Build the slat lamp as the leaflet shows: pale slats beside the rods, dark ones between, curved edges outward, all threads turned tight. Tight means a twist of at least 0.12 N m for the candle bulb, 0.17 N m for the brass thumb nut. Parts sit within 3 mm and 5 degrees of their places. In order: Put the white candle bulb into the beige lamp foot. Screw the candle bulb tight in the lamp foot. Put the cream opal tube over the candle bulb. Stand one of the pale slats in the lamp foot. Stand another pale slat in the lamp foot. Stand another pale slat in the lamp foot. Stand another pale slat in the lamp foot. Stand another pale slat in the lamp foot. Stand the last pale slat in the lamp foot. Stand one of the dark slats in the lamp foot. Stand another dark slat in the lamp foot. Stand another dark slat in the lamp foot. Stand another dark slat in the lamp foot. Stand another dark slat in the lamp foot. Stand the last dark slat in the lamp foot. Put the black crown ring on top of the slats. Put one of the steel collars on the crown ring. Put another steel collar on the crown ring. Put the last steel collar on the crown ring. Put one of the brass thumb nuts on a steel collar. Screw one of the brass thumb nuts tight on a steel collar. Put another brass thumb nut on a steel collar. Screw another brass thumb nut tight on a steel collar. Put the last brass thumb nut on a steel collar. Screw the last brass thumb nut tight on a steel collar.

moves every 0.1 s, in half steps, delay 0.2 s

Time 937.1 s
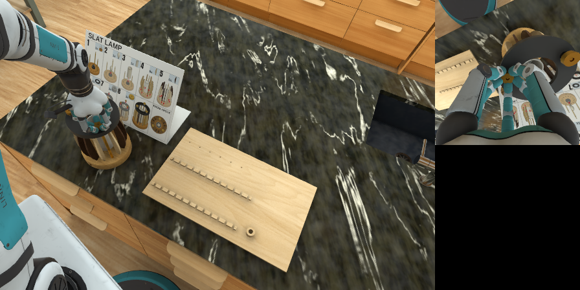C557 R418682383500600500540500592019t500482647i516494647m511514647r492515647l484496646e427550309

R500498496502608499500i488508492m489489491r503484492l513500494
R500496496500608500500t500508496i493509495m490493494r500486494l509497496
R500496496500608500500t500509495i492510494m489493493r500484493l511496495
R500498496500608500500t500510495i490512493m487492493r501483492l513496494
R498498496500608500500t500511494i490514492m486492492r501482491l514495493
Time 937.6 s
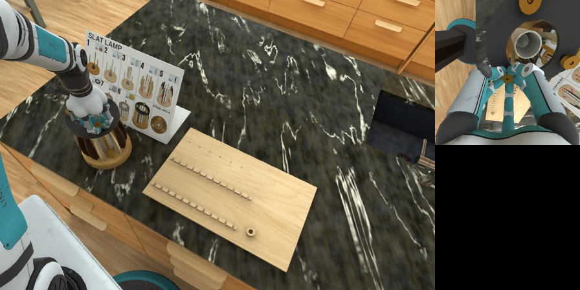C557 R418682383500600500599500517019t500483647i515491647m513512647r493516647l483498646e427550308

R501496497500608500500t500510495i490516492m483493492r504484492l514494494
R501496497502610499500m482494492l514492494
R501498497502610499500m480495492
R502498495500610500500i491511493m480497492r502481491l513498493
R501498493500590500500
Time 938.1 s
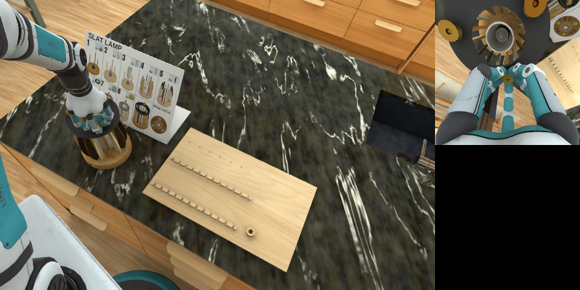C557 R418682384501600500568500427018t500484647i515494646m515508646r493517647l483494646e427550309

R499498494500548500500t501509495i493512494m481499493l517499492
Rt501510495i494507496m485497493l514506492
Rt501511494i493503496l514507492
hold
Rt501510495l513507493
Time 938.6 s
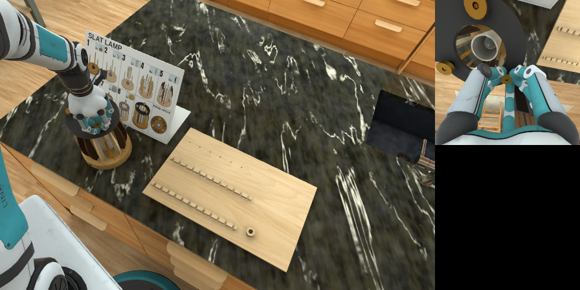C557 R418682383500600499534499406018t500483647i515499645m511511646r495518647l484490646e427550309

Rt501510495i493502497l513508493
hold
Rt501510495i493501497l512509493
R501498497500500500500
hold
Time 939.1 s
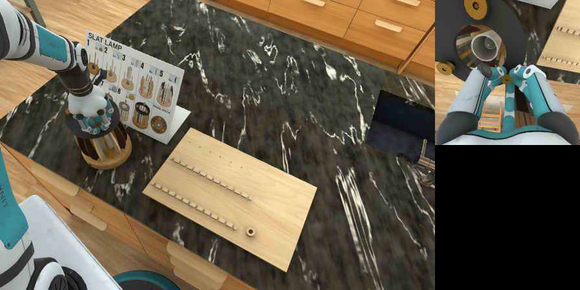C557 R418682384500600499534499406018t500483647i515498645m511511646r495518647l484491647e427550309

Rt501510495i493500496m485496494l512510492
R498498496t501510495l512511492
R501498497500500500500t501510495i493500497
Rt501510495i494499497l512511492
Rt501510495l513512492
Rt501510495l513512491
Rt501507496i496499498m490497495r503485493l511508494
